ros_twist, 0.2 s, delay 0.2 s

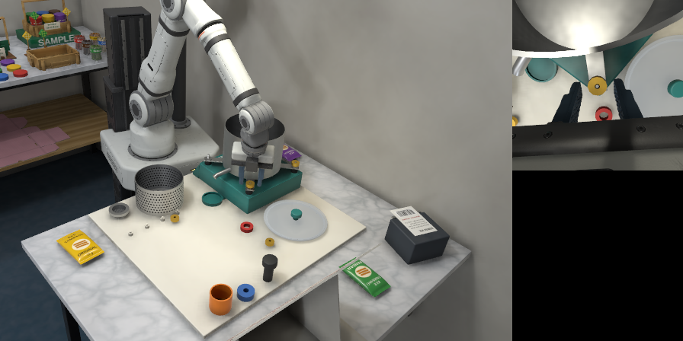R 471 138 118, -17 11 -98, 56 83 0, 40. Base. Camera 1401 -464 872, -70 46 -55, 50 86 9

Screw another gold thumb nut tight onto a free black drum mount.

twist: {linear: {x: 0.181, y: -0.023, z: -0.027}, angular: {x: -0.31, y: -0.48, z: 0.04}}
gripper: {position: 0.040}
cmd_vel: {linear: {x: 0.000, y: 0.000}, angular: {z: 0.00}}
